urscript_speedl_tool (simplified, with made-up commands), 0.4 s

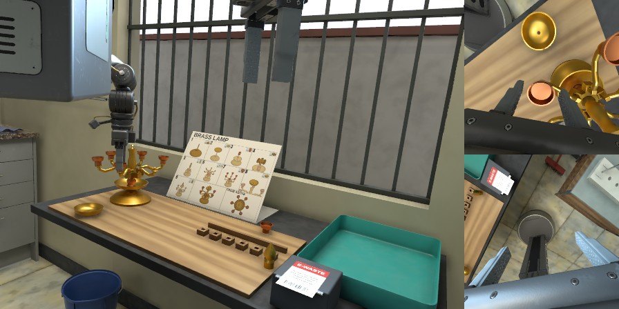R 38 -29 426, 0 100 0, 23 0 -97, 110. L -352 262 1084, 0 100 1, -20 -1 98, 60. Camera 437, 1 18 98, 100 -8 0

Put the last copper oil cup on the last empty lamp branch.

right: speedl(in_tool([0.000, 0.000, 0.000, 0.00, 0.00, 0.00]), a=5)
right: rq_move(0)
left: speedl(in_tool([-0.008, -0.004, -0.074, 0.00, 0.00, 0.00]), a=5)
left: rq_move(116)
